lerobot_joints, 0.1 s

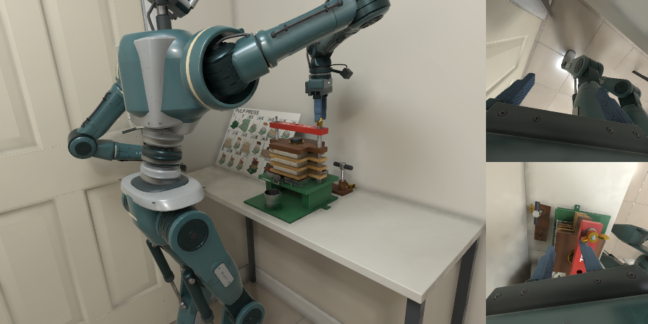R joints 119 40 -121 106 -71 75 126, 441 -182 1058, -1 -1 -100, -93 -37 1, 44. L joints -49 19 2 124 -159 76 -156, 119 270 716, -3 -11 -99, 29 -95 9, 110. Torso joints 453. Base. Camera -377 -803 1239, 59 75 -30, 77 -63 -7
{"right_j1.pos": 119.4, "right_j2.pos": 40.2, "right_j3.pos": -120.6, "right_j4.pos": 106.4, "right_j5.pos": -70.9, "right_j6.pos": 75.1, "right_j7.pos": 125.7, "right_grip.pos": 40, "left_j1.pos": -48.6, "left_j2.pos": 19.1, "left_j3.pos": 2.4, "left_j4.pos": 124.2, "left_j5.pos": -158.6, "left_j6.pos": 75.8, "left_j7.pos": -155.9, "left_grip.pos": 100, "t1.pos": 452.9, "forward.pos": 0.0, "left.pos": 0.0, "turn_left.pos": 0.0}

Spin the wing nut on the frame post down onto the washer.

{"right_j1.pos": 119.6, "right_j2.pos": 42.6, "right_j3.pos": -121.3, "right_j4.pos": 105.5, "right_j5.pos": -71.6, "right_j6.pos": 75.7, "right_j7.pos": 112.8, "right_grip.pos": 40, "left_j1.pos": -48.6, "left_j2.pos": 19.1, "left_j3.pos": 2.4, "left_j4.pos": 124.3, "left_j5.pos": -158.6, "left_j6.pos": 75.8, "left_j7.pos": -155.9, "left_grip.pos": 100, "t1.pos": 452.7, "forward.pos": -0.1, "left.pos": -0.1, "turn_left.pos": 0.0}
